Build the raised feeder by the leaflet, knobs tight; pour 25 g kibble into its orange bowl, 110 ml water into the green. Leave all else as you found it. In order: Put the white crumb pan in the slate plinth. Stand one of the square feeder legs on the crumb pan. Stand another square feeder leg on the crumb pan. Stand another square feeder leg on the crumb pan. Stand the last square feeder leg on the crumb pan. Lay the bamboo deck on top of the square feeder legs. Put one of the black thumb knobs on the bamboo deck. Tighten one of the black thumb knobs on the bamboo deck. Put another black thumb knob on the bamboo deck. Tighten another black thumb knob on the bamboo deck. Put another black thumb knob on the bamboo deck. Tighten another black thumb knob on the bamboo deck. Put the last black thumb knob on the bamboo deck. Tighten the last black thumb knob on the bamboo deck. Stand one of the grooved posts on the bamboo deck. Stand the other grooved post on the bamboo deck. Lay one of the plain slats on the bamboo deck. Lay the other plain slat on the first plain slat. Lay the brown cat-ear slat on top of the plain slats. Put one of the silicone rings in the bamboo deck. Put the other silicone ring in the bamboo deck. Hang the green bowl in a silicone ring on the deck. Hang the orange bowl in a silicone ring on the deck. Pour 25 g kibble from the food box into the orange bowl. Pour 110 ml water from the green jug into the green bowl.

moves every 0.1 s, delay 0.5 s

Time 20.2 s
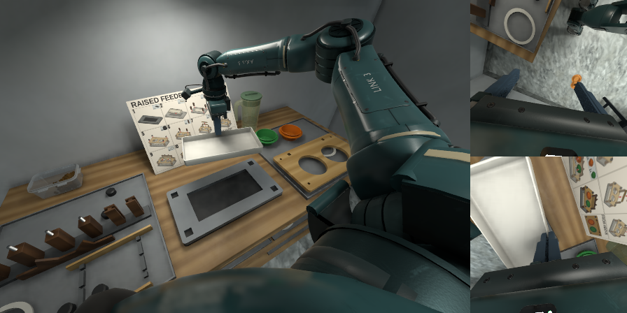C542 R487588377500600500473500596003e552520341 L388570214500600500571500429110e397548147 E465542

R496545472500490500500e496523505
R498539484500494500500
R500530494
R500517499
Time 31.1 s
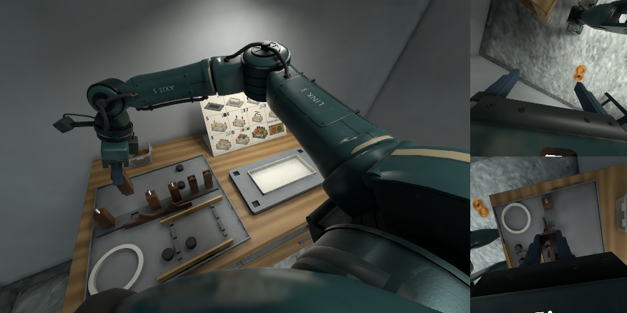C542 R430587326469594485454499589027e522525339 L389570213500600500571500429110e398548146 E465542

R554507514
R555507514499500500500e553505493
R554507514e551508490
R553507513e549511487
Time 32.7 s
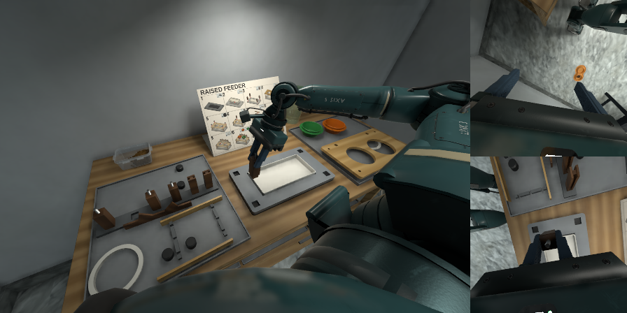C542 R523597349469594485456500590027e604541319 L389570213500600500571500429110e398548146 E465542

R553506514e510508482
R553506514e507506486
R553507514e505505489
R553507514
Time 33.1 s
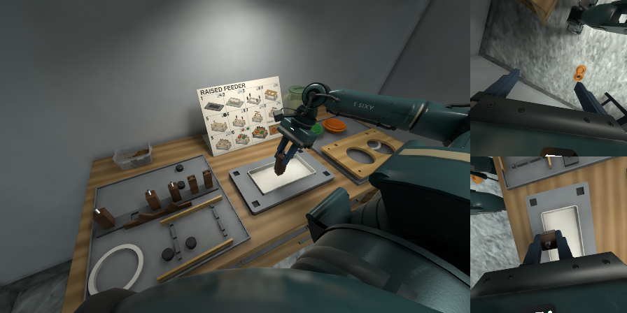C542 R546600355469594485456500590027e612545307 L389570213500600500571500429110e398548146 E465542

R553507514
R553507514500501499500
R550508513
R533513509
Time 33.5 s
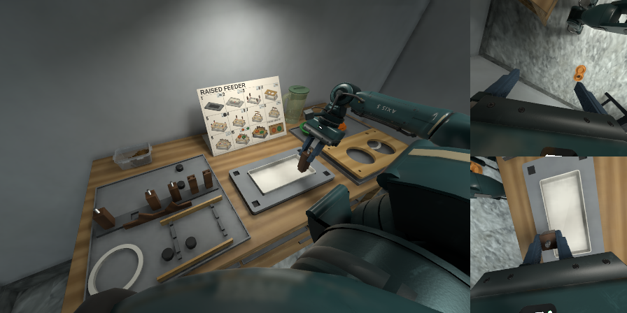C542 R568602361468594485457500590027e616549301 L389570213500600500571500429110e398548146 E465542

R515518504
R504513502
R501505501
hold
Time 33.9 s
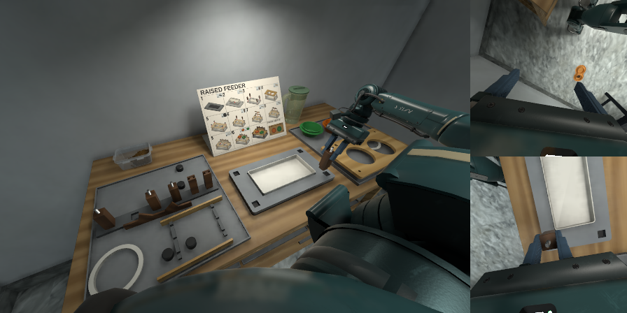C542 R591606367468594485458500591027e616548301 L389570213500600500571500429110e398548146 E465542

hold
hold
R498502500e500503498
R497504500e500503498
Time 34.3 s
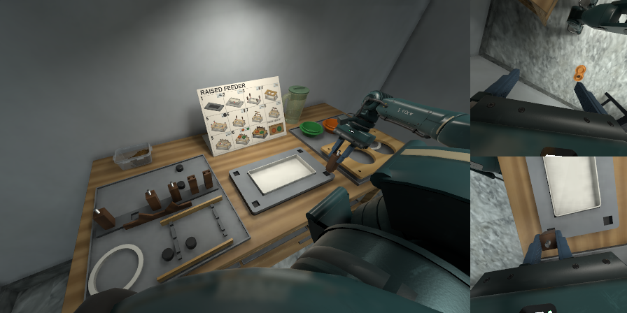C542 R595611368469594485457500590027e615547302 L389570213500600500571500429110e398548146 E465542

R497505500
R498505500500500501500
R498505500
R499505499
R499505500
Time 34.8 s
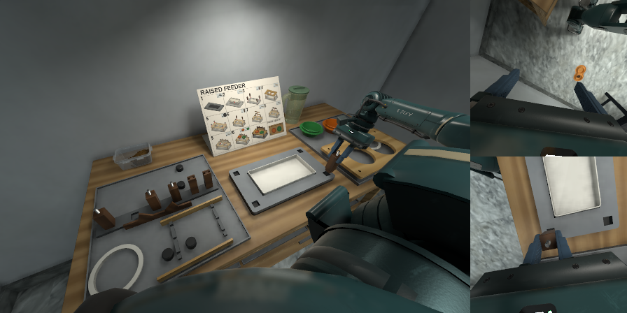C542 R594612368469594485458500591027e615548302 L389570213500600500571500429110e398548146 E465542

R500505500
R500505500
R500506500
R500506500
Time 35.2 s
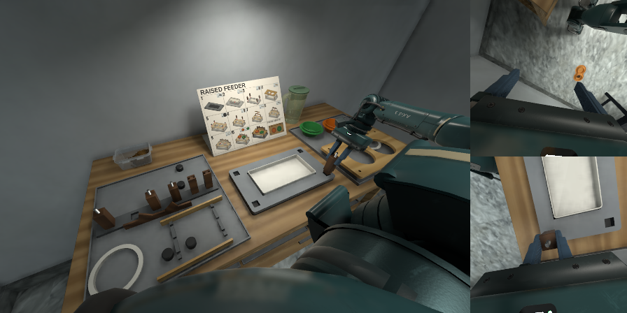C542 R593614368468594485458500591027e615548302 L389570213500600500571500429110e398548146 E465542

R500506500
R500505500
R500505500
R500506500
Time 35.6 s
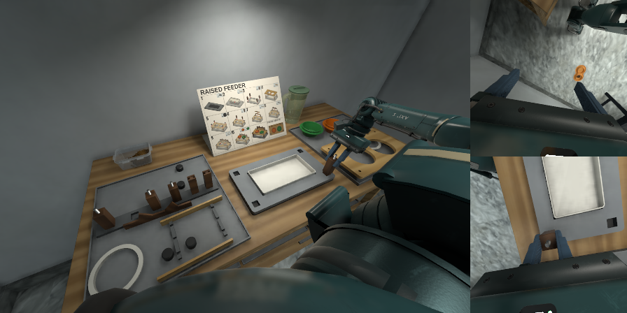C542 R593616368468594485458500591027e615548303 L389570213500600500571500429110e398548146 E465542

R500500500
hold
hold
hold
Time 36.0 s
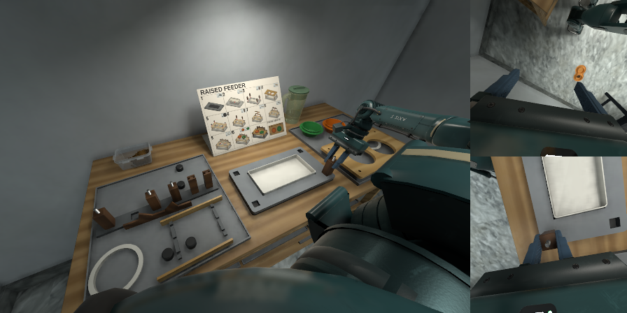C542 R593618368468594485458500591027e615547304 L389570213500600500571500429110e398548147 E465542

hold
hold
R500500500500500500514
hold
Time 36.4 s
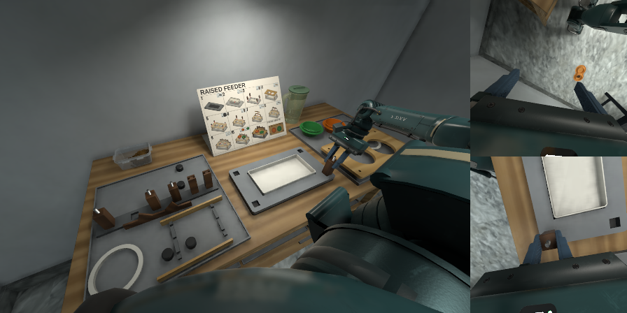C542 R593618368468594485458500591027e615547303 L389570213500600500571500429110e398548146 E465542

hold
hold
R500495500
R500481500
R496468499500501500500
